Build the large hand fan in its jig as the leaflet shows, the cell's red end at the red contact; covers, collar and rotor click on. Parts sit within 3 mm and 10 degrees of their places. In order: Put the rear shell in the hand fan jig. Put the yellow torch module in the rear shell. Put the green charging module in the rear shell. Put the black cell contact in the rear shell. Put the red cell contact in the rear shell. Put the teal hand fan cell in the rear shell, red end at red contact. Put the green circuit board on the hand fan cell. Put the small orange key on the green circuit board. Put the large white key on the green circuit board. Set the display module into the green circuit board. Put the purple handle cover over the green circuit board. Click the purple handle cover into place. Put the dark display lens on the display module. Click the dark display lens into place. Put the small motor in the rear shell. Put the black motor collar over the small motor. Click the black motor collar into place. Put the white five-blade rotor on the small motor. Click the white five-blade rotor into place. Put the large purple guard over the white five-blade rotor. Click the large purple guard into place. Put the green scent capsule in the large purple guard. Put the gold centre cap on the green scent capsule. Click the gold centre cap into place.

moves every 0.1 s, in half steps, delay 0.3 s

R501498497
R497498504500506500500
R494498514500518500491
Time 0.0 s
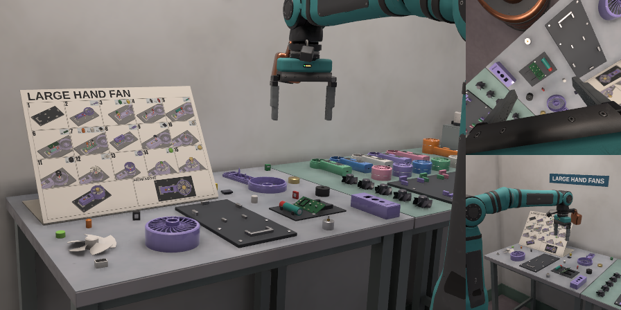C512 R539539545500600500401500485110

R488498536500538500500
R477498560500562500492
R470498580500582500500
R464498590500594500493
R464498594500600500500
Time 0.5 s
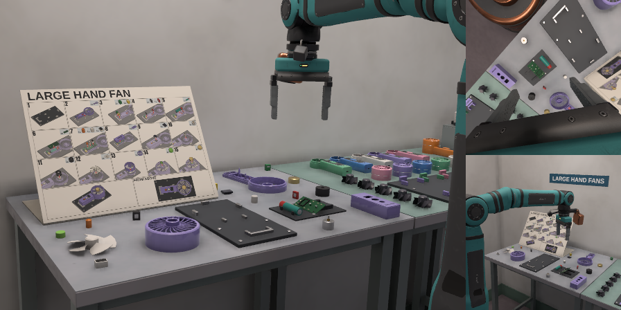C512 R538539549500600500400500499093

R463498597500602500492
R463502597500604500500
R463506597502604499493
R463524597502604499500
R463552597502604499494
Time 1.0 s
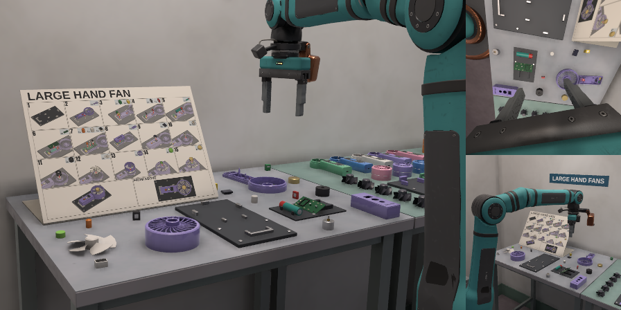C512 R530539569500600499424500565078

R462580599500604500500
R464598599501604502500
R464606599501604502500
R463610597501604502500
R464610594500600500500
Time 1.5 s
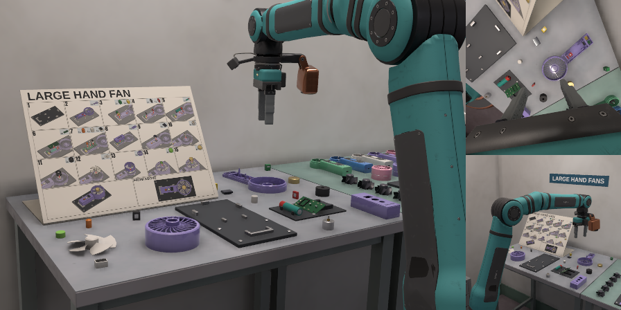C512 R521552593500600500500500600065

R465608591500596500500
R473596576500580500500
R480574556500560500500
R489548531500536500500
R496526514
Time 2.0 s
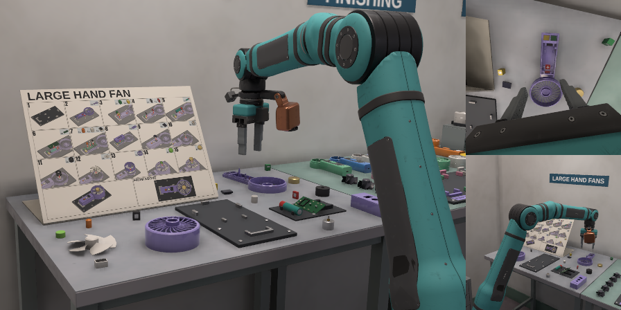C512 R513574611500600500563500578065

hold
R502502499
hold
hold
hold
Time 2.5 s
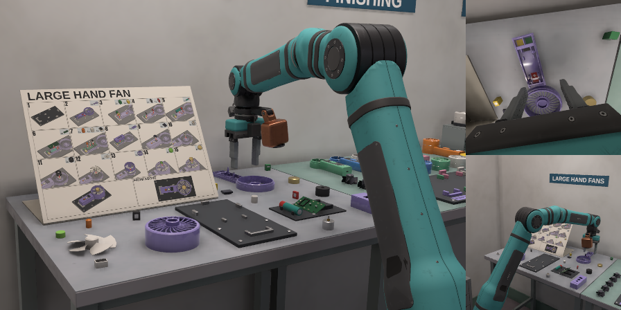C512 R511583617500600499578500563065

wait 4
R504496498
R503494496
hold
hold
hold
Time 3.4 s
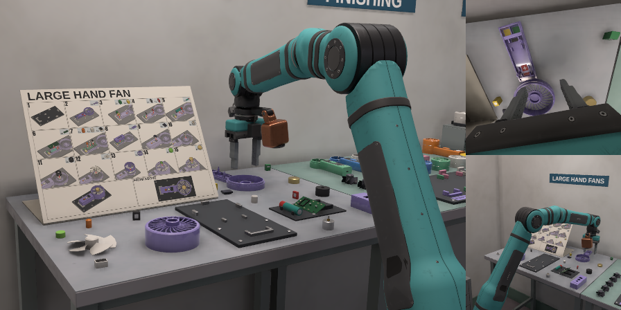C512 R511583617500600500578500563065

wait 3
R490494503504500503500
R474492507507500505500
R448492514512498510500
R431494519516498512500
R432496518516498512500
R447496515512498510500
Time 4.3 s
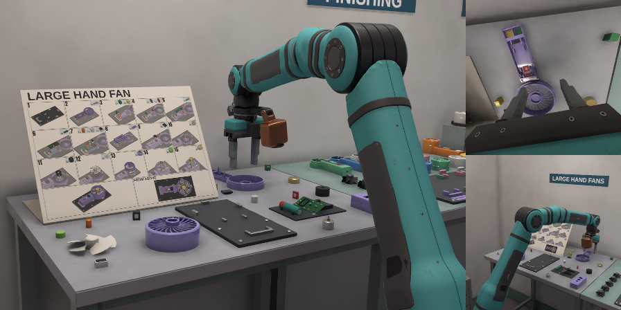C512 R509582618498600502578500563065

R471498509
R488502504
R497502499501500502500
R501502497501500502500
hold
